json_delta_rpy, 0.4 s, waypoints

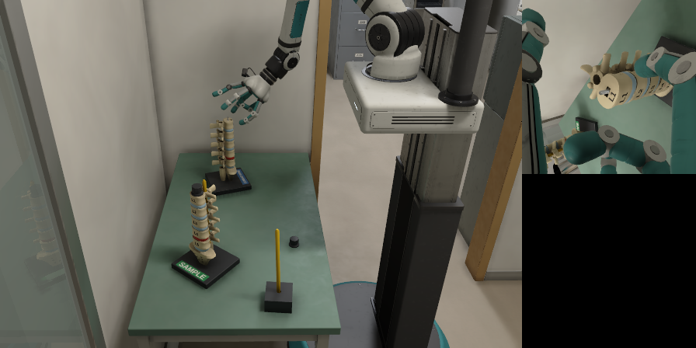R 494 -270 1018, 68 23 -69, -72 35 -60, 94, tips 0 -93 146, 48 -16 147, -12 -17 93, -30 41 147, -86 -28 147. Base. Camera 396 1250 1679, 1 -86 -51, -100 -1 0

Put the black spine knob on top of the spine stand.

{"arm": {"position": {"x": -9.1, "y": -2.9, "z": 9.0}, "rotation": {"roll": 0.1, "pitch": 0.1, "yaw": 0.1}, "thumb": {"thumb_x": 0.0, "thumb_y": 0.1, "thumb_z": 0.0}, "index": {"index_x": 0.0, "index_y": 0.1, "index_z": 0.3}, "middle": {"middle_x": -0.6, "middle_y": -0.1, "middle_z": -0.1}, "ring": {"ring_x": -0.1, "ring_y": 0.1, "ring_z": -0.1}, "little": {"little_x": -0.1, "little_y": 0.0, "little_z": -0.5}}, "base": {"forward": -0.2, "left": -0.1, "turn_left": 0.0}}
